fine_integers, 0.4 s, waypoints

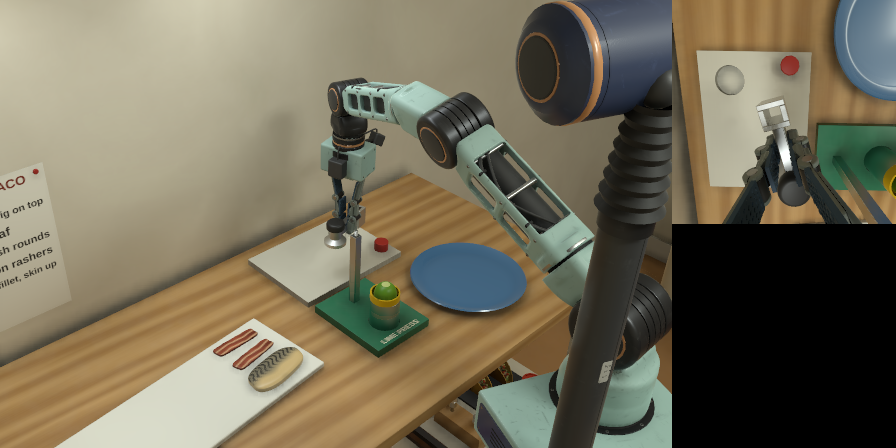R 669 166 124, 0 0 -100, -77 -64 -1, 13. Base. Camera -643 655 1025, 79 -28 -54, -33 -94 1
66889,16618,12389,-28373,13391,-50,1285,0,0,0

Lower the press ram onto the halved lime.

63488,16823,21094,-31054,4910,58,0,0,2,0
